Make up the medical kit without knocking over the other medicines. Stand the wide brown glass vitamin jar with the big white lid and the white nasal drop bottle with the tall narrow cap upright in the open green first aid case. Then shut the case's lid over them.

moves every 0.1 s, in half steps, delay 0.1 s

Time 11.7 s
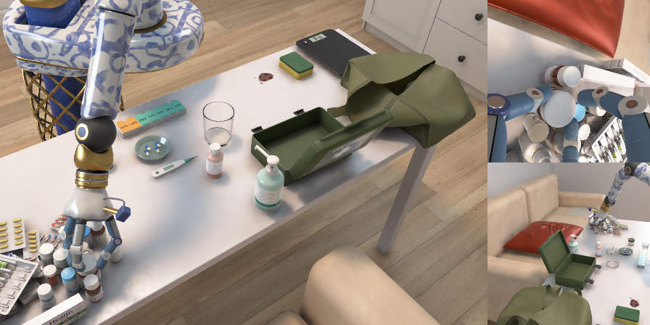C545 R438713391494578437410469470035t500471646i517510643m477517646e453604484

R500466500
R501450501
R499434501m506490497
R499424501
R500424500e454450525
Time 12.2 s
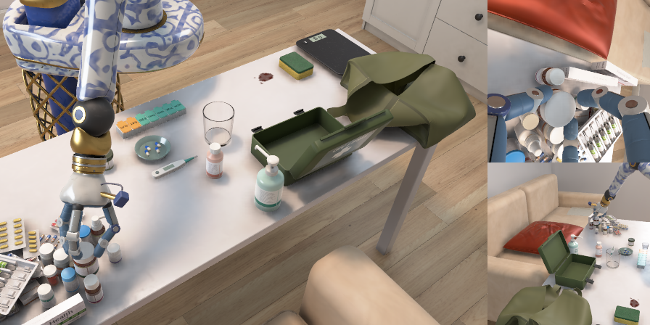C545 R438703391494578437410469470035t500471646i517510643m477516646e448596487

R501434501
R501456501
R500478500
hold
hold
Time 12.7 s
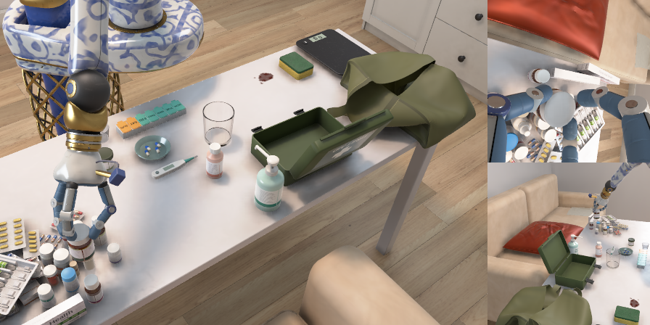C545 R438689391494578437410468470035t500471646i517510643m476516646e440587492

hold
hold
R503478503500498500500
R509456508500496500500
R525438523500492500500
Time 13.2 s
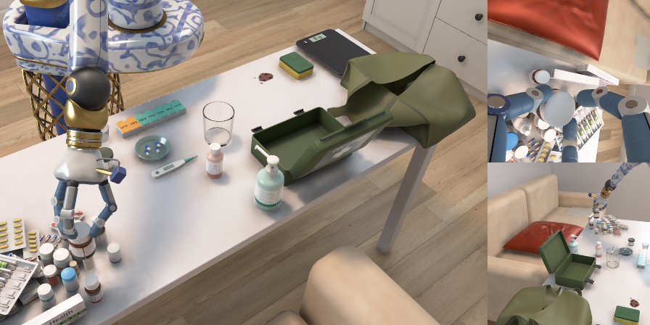C545 R439686392494578437410468469035t500471646i517510643m476516646e439586493

R544434538500488500500
R562440553500484500500
R574456564500484500500
R583472570501482499500
R586482573501480499500
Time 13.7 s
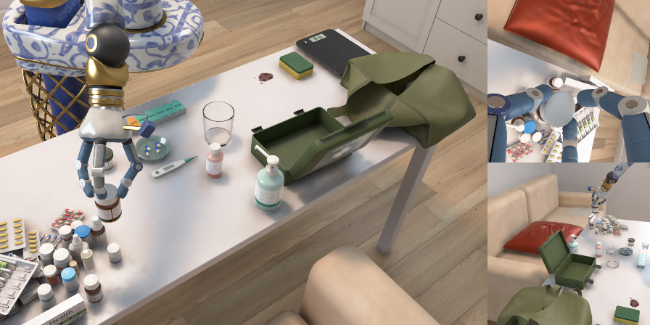C545 R453672404502577436415468459035t500471646i517510643m476516646e440574505

R584490574501478501500
R586496575501478501500
R586498575501478499500
R584500574501476499500
R584502574500476500500
